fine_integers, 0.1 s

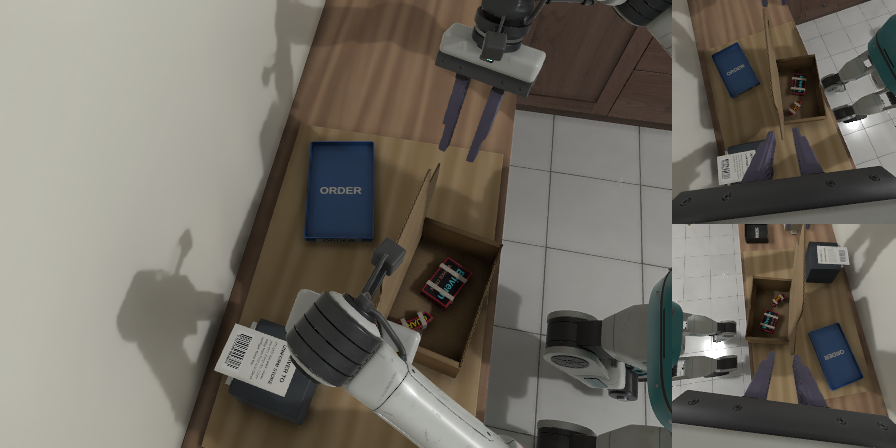R 505 -148 212, 9 36 -93, 97 -25 0, 33. L 571 158 219, -4 -34 -94, -99 15 -1, 32. Base. Camera 523 367 917, 16 -44 -89, -97 -25 -5
50538,-14758,21227,-22689,-17640,-4417,3293,57144,15767,21939,18645,-21682,3420,3169,0,0,0

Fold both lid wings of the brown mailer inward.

52505,-15812,20240,-22073,-18574,-3886,3293,57697,15813,21785,19293,-22643,2165,3169,-4,7,-1
